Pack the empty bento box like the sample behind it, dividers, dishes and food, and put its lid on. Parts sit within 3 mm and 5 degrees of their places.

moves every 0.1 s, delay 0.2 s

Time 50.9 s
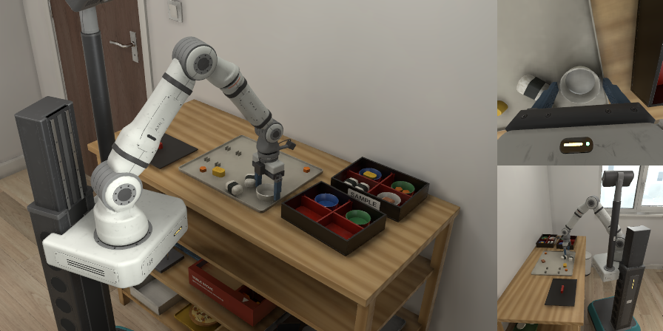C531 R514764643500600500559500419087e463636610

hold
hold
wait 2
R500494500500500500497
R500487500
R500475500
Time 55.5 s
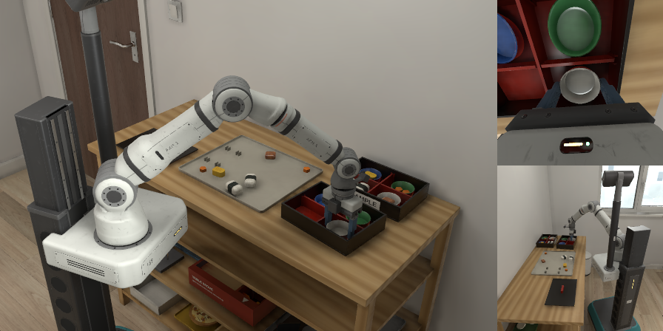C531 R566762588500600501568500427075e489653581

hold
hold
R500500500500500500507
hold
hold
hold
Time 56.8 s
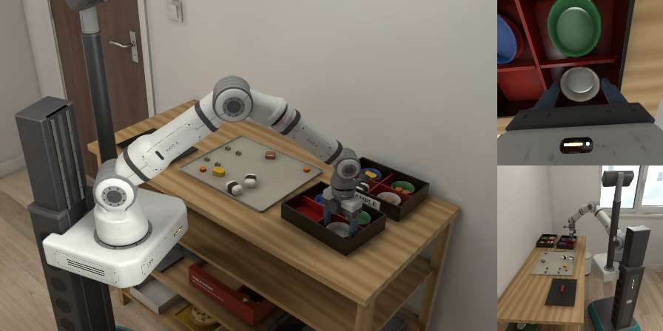C531 R565760588500600501568500427082e487651581

R482474519500496500465
R470482533500493500500
R461489544500490500500
R454495550500487500500
R452498552500486501500
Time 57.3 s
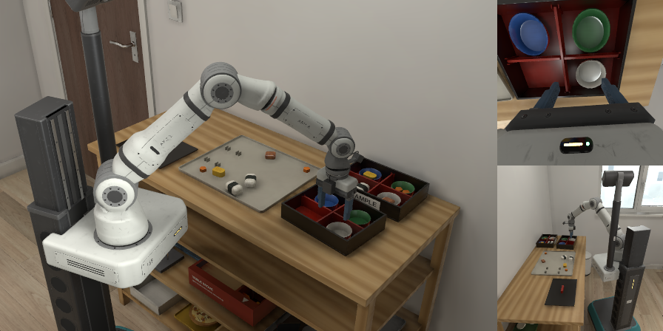C531 R557747598501600501573500432077e477640586

R451499553500485501500
R452500553500484501500
R451500553500484500500
R452500553500484500500
R452499553500485500500
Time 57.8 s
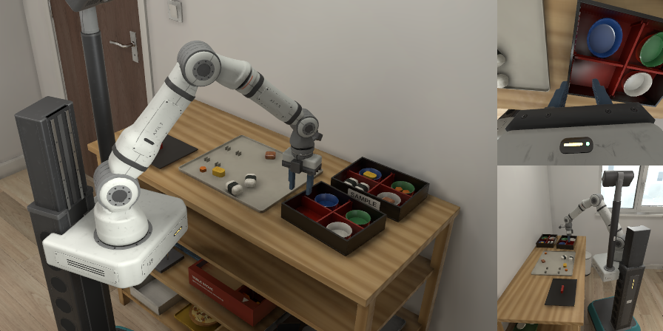C531 R533746624500600500588500453047e463632598

R452500553500485501500
R452502552501484501500
R455507549501484501500
R463515540500487500500
R473522529500489500500
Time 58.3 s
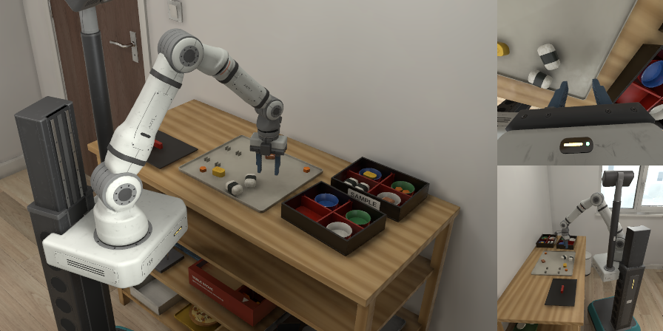C531 R509747650500600500598500478047e452629609

R485522516500492501500
R494516507501495501500
R499509502
hold
hold
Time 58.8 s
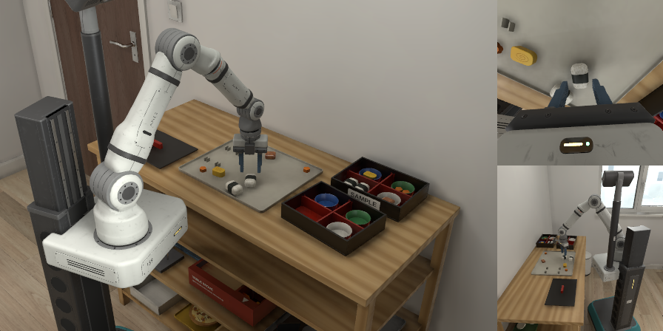C531 R499756661500600500600500493047e452632616

hold
R500503500
R500508500
R500514500
R500518500
R500518499
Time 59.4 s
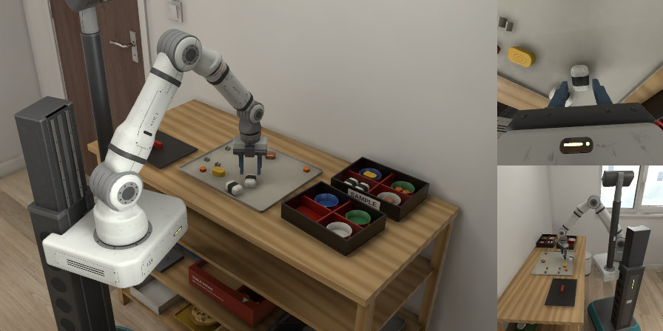C531 R499758661500600500600500493047e453633617

R500515500
R500510500
R500506500
hold
hold
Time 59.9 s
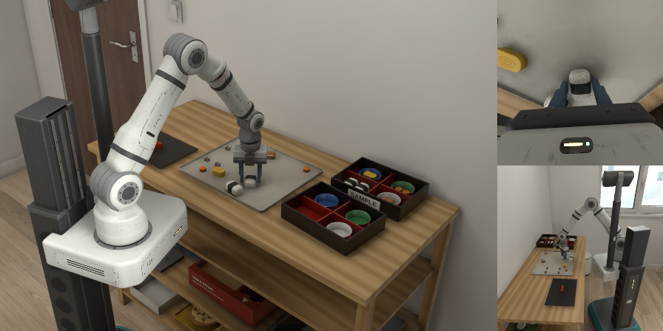C531 R499765661500600500600500493047e456637620

hold
R500500500501500500485
hold
R500500500500500500500
hold
hold
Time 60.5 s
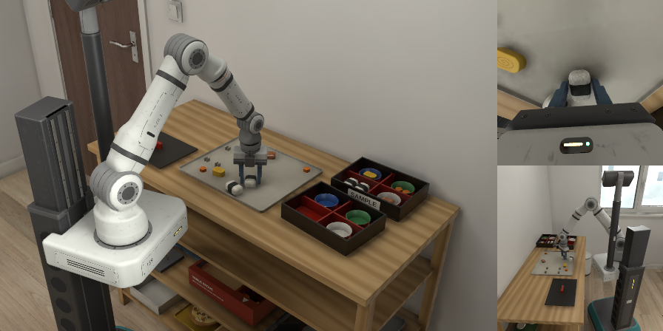C531 R499766661500600501600500493041e456637619

hold
hold
hold
R500494500
R500487500
R500475500
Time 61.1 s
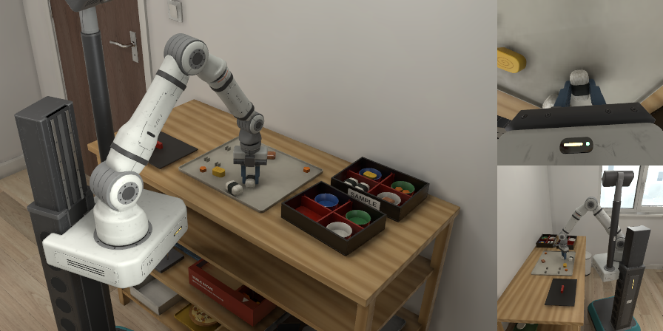C531 R499766661500600501600500493033e456636619

R500465500
R502461498500501500500
R506463494500502500500
R516471483500507500500
R527479471500512500500
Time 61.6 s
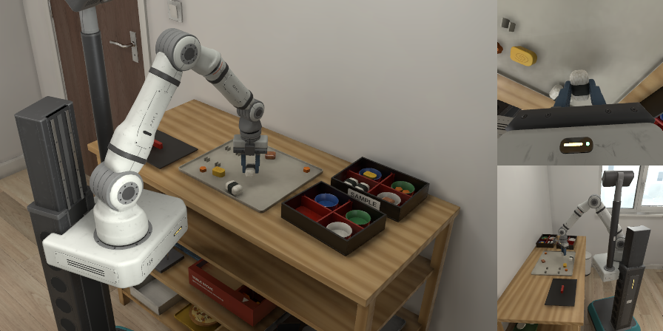C531 R500751660500600501600500492033e450630613

R537488458500517500500
R543494452499520500500
R546498449499522500500
R547500449499522500500
R546501449500522500500
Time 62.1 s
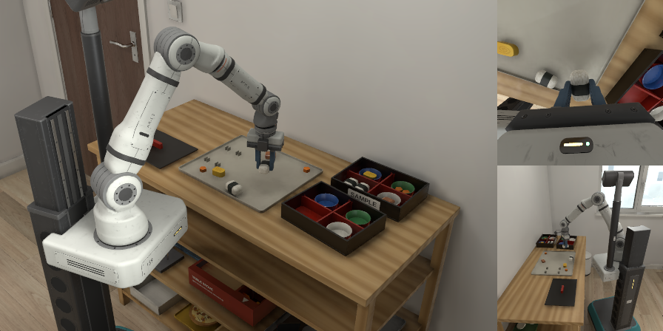C531 R516744642500600500594500467033e455629602

R543503451500521500500
R537507459499521500500
R529511468499519500500
R518512481499514499500
R508511490500509499500
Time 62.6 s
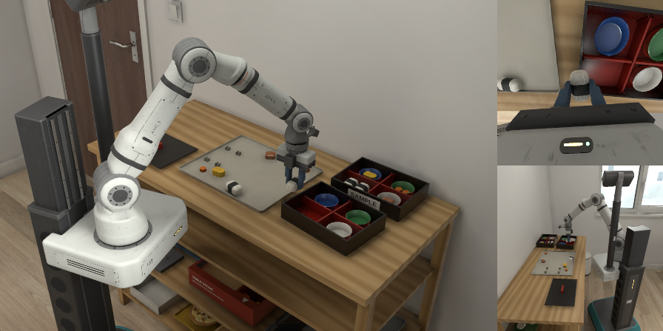C531 R537745619499600500576501435033e467634594

R502506497
R500503499
hold
hold
hold
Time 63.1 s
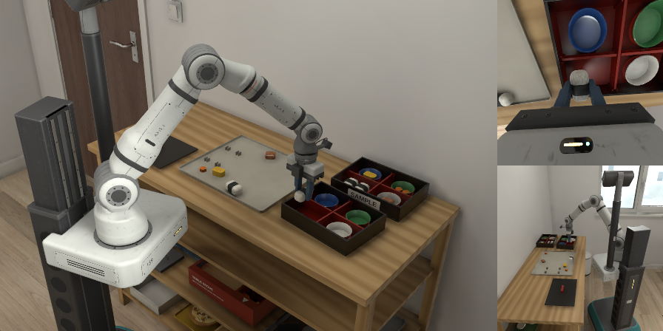C531 R540749615500600500568500427033e470635593

R500504499
R499509498
R499516498
R499521499
R499524500
R499524500
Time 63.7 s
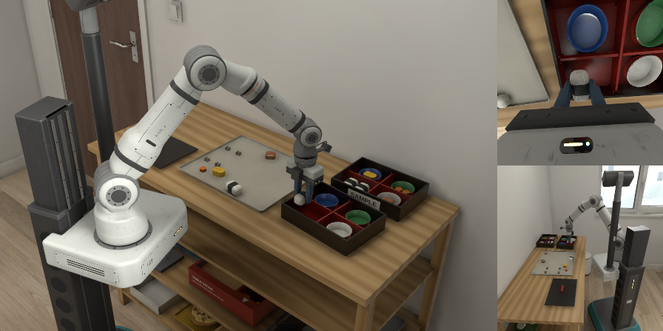C531 R540754615500600500568500427033e472637594

R500519500
R500515500
R500509500
R500506500
hold
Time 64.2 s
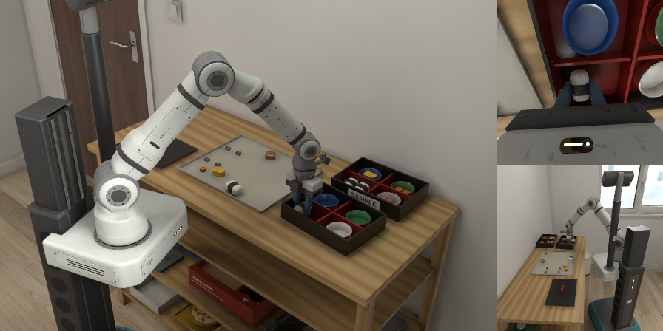C531 R540764615500600500568500427033e476642595

hold
hold
R499499500500500500509
hold
R500500500
hold
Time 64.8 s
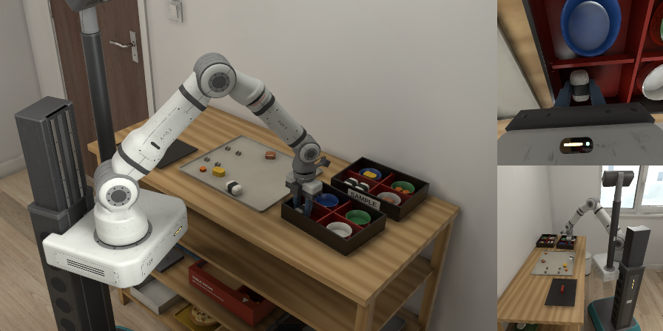C531 R540765615500600500568500427033e477642595

hold
hold
R500494500
R500487500
R500475500
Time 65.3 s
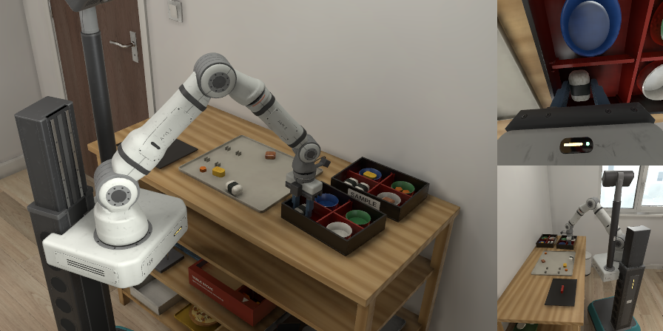C531 R540764615500600500568500427042e477642595

R498467501
R494465504
R485470509500501500526
R470479519
R457486528500501500500
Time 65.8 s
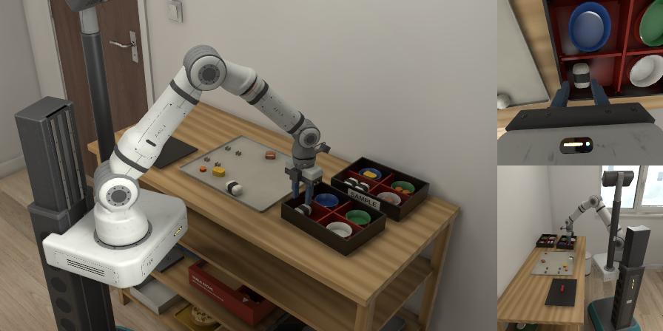C531 R538750616500600500568500427042e468634594

R447493535500501500500
R442497537500502500500
R440499538
R440500538500502501500
R442503538
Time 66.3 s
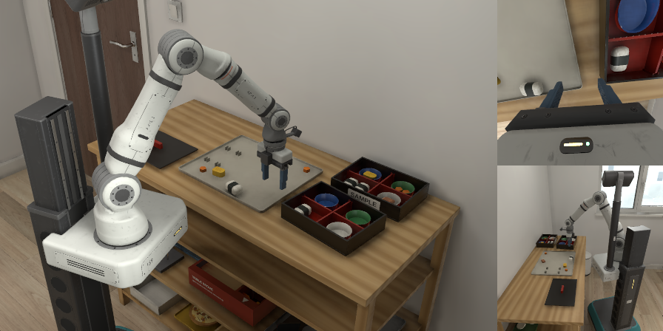C531 R512746633501600500566499425068e452626599

R445508535500502501500
R455516529
R467522521501502500500
R482522512
R493516505
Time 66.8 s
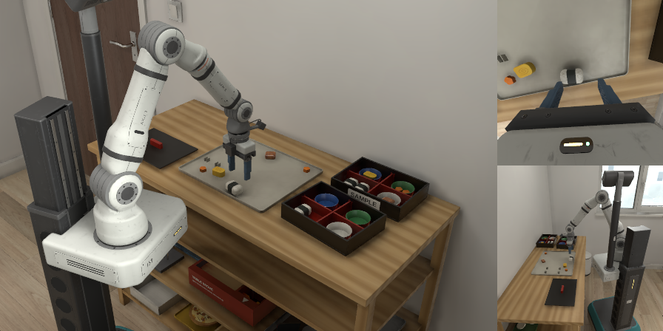C531 R487752648500600500564499423068e443624607

R498509501
hold
hold
hold
R501503500
R501507500
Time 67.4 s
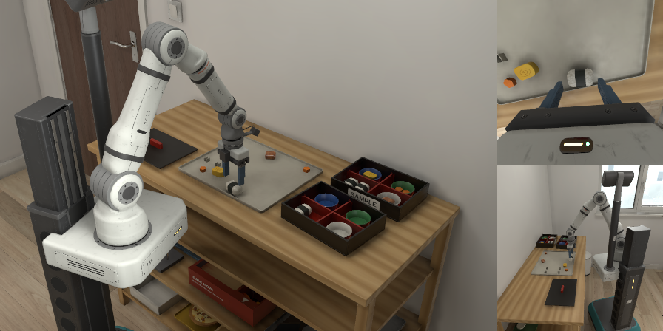C531 R485756650500600500563500423068e444626609

R500513499
R500516499
R500516500
R500513500
R500509500
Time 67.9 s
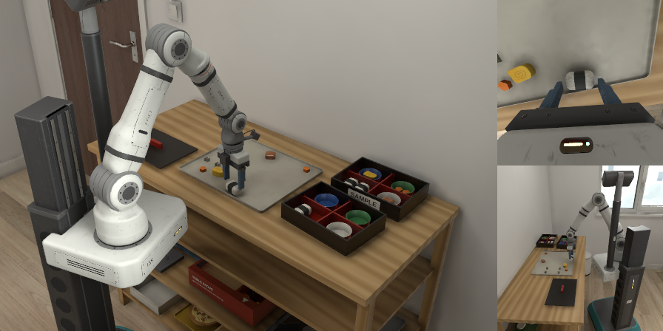C531 R486762649500600500563500423068e448628612

R500505500
hold
hold
R500500500500500500485
hold
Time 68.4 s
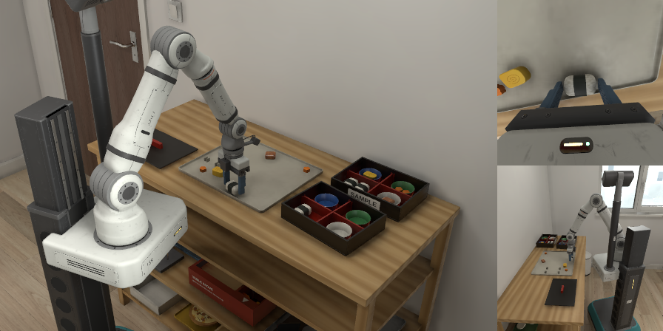C531 R486765650500600500563500423068e449630614

hold
hold
hold
hold
hold
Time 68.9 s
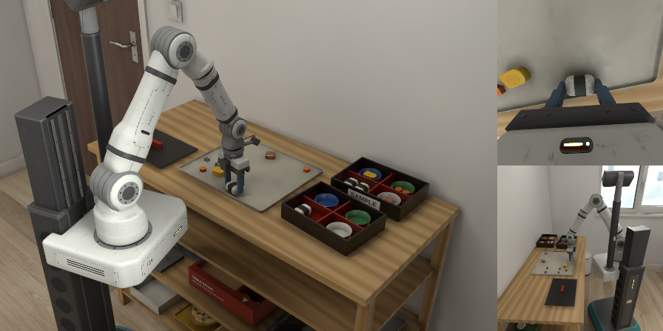C531 R486765650500600500563500423054e449630614

hold
R500494500
R500487500500500500497
R500475500500500500496
R500465500500501500509
R502462499
R502470497500502500500
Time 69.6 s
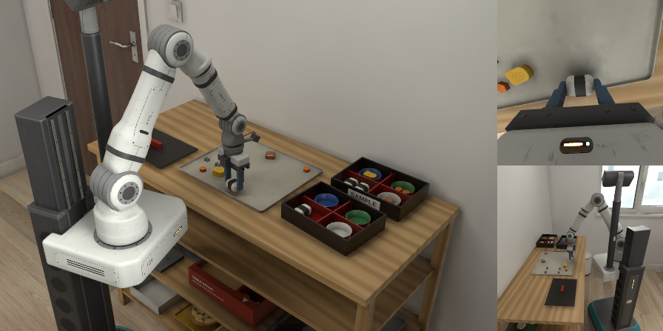C531 R486758650500600500563500423051e444626609

R502485498
hold
hold
R500500500
hold
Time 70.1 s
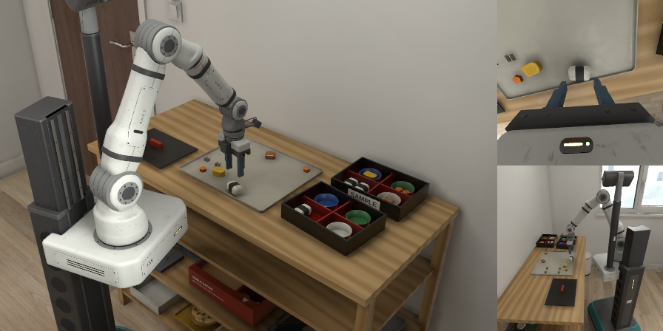C531 R486749649500600500562500421052e441623605

hold
hold
hold
R500500500500501500500
R499501500500503500516
R499511500500504500500
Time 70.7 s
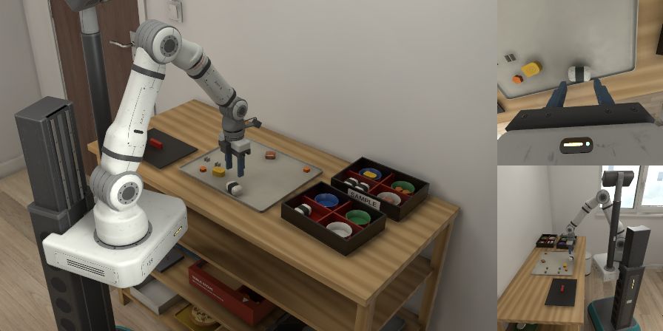C531 R486749649500600500562500421052e441623605

R498520500500504500500
R499522500500504500500
R499515500500503500500
R499507500
R500502500500501500500
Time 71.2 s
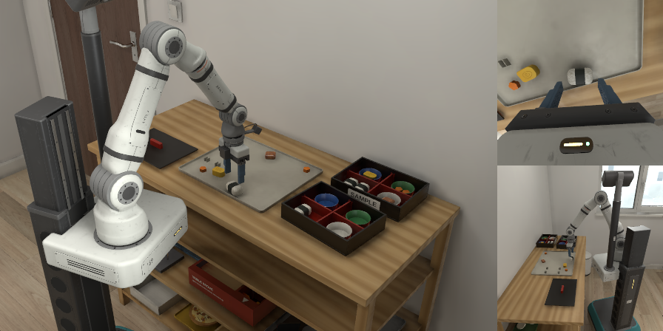C531 R486755649500600500556500417068e444625609

hold
hold
hold
R500503500
R500507500
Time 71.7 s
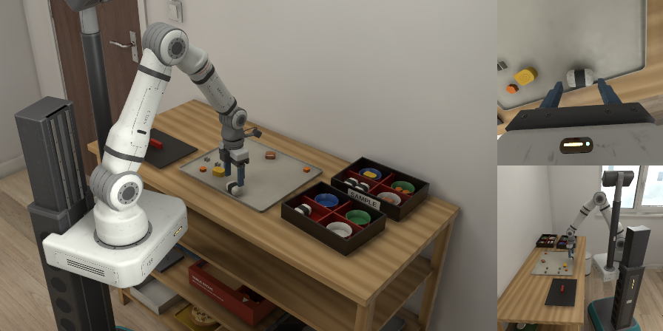C531 R486757649500600500555500417068e444626609

R500512500
R500515500500500501500
R500515500
R500514500
R500509500
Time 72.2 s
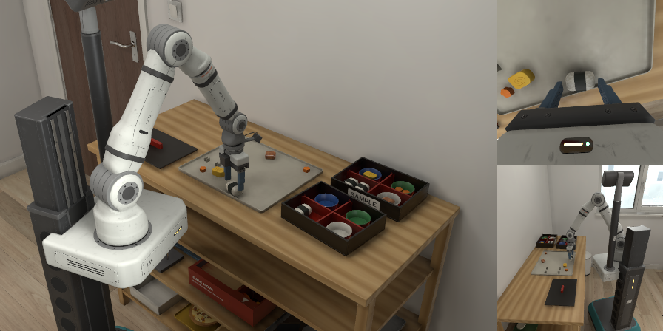C531 R486762649499600500555500417068e448628612

R500505500
hold
hold
R500500500500500500484
hold
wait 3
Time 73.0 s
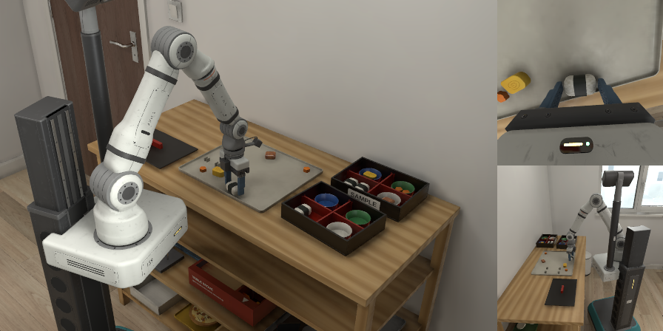C531 R486765649499600500555500417068e449630613

hold
hold
hold
hold
hold
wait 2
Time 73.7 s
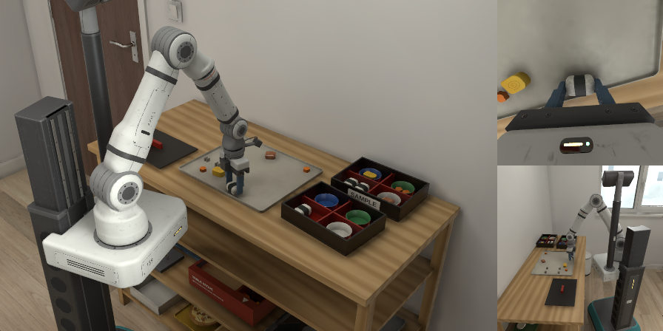C531 R486765649499600500555500417053e449630613

R500494500
R500486500
R500473500
R501463499
R504460498500501500500
R509464494500504500500
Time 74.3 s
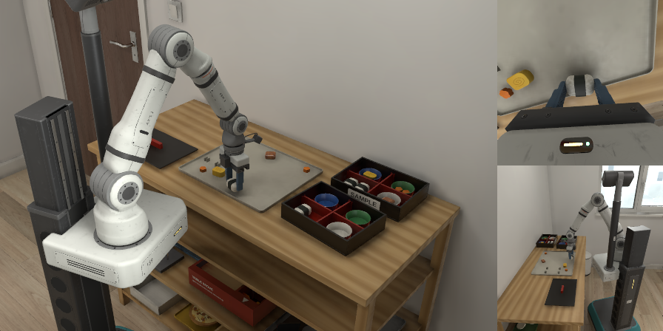C531 R486758649499600500555501417053e444625609

R521473486500511500500
R535481476500519500500
R547490468500526500500
R554496464499531500500
R556499462499534500500
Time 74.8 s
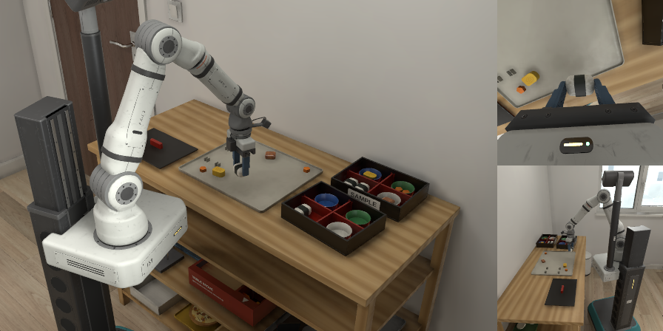C531 R496743642500600501539501408053e444622600

R556500461499535499500
R557500462500536499500
R556501462500536499500
R556502463499535499500
R552504464499534499500
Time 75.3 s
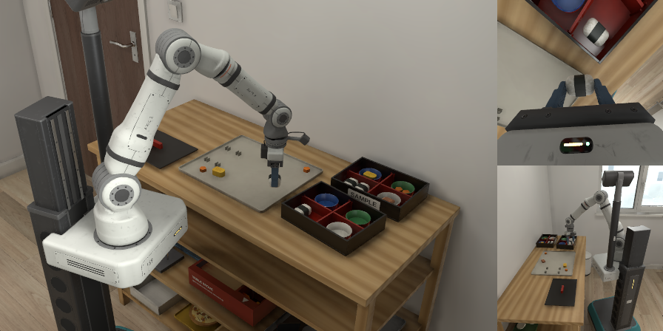C531 R524743623500600501481501402053e459628594

R544507470499532500500
R534511476500528500500
R521512486500520499500
R510511494500513499500
R503507499
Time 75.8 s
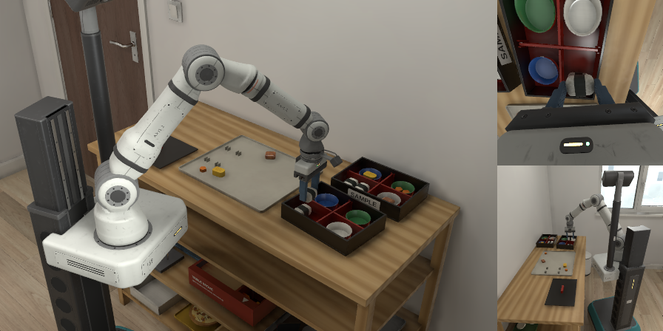C531 R546746608499600500433500426053e473637590

R501503500500502500500
hold
hold
hold
hold
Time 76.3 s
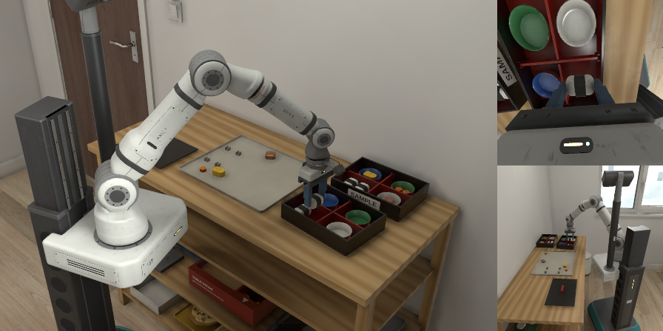C531 R548749607500600500427500432053e474638590

R500504499
R500509499
R499516499
R499520500
R499523500
R500523500
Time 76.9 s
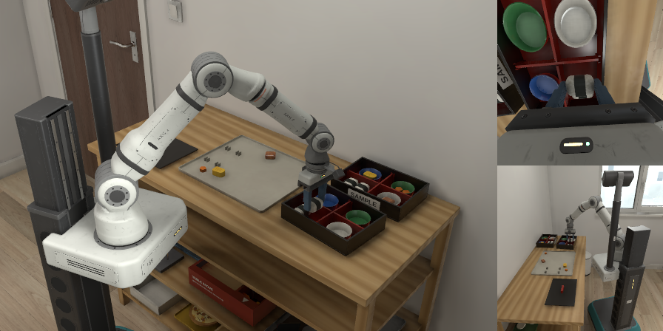C531 R548754607500600500427500432053e476640590

R500520500
R500514500
R500509500
R500506500
hold
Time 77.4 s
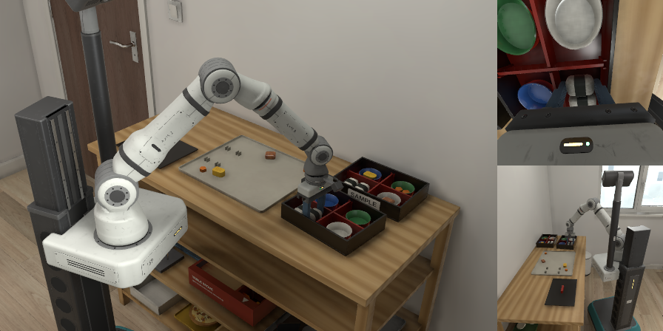C531 R548763607500600500427500432053e480644591

hold
hold
R499500500501500500509
R500500500
R500499500500500500500
hold
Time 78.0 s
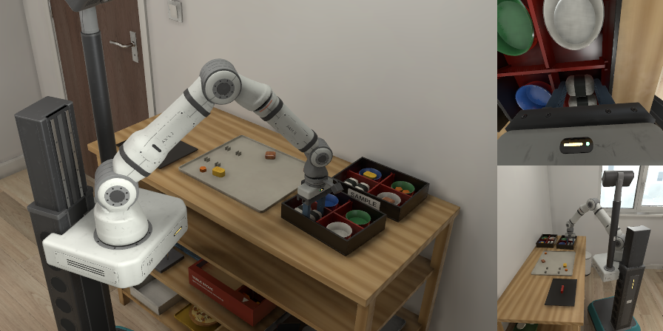C531 R548764607500600501427500432057e480645591

hold
hold
R500495500
R500488500
R500477500
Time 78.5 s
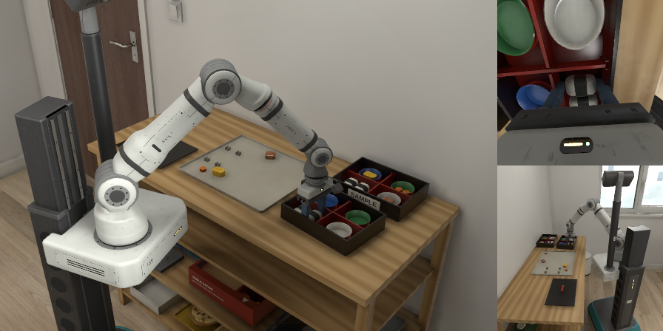C531 R548763607500600501427500432062e480644591

R499469501
R494467505
R486471511500500500469
R473480523500499500500
R461487532
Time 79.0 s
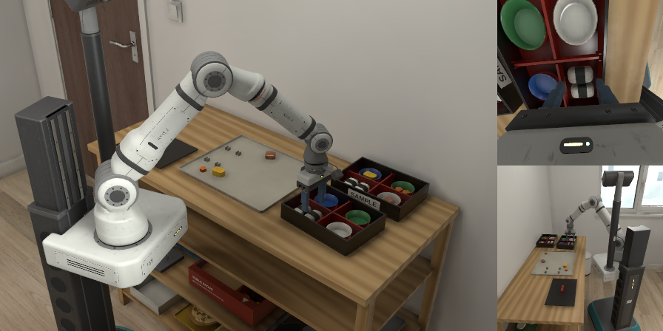C531 R546750609500600501427500432062e473637591

R453493540500498500500
R449497543500497500500
R447500544500497500500
R447500544500497500500
R447499544500497500500
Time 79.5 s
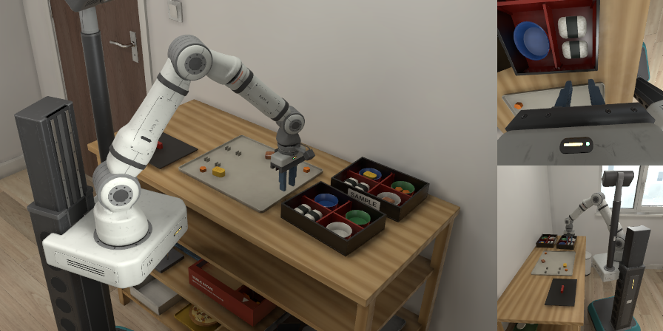C531 R523747628500600500429500429031e458629598

R448499544500497501500
R448500544500497501500
R448501544501497501500
R447500545501497500500
R447500545500497500500
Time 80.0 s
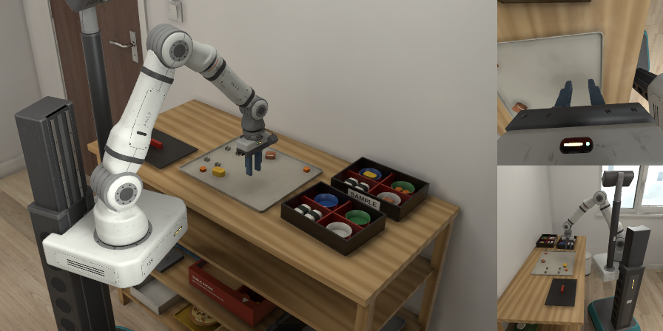C531 R497747650500600500433500426031e445625606

R447500545500497500500
R448501544500497501500
R449504543501497501500
R452508541501497501500
R462516533500497500500
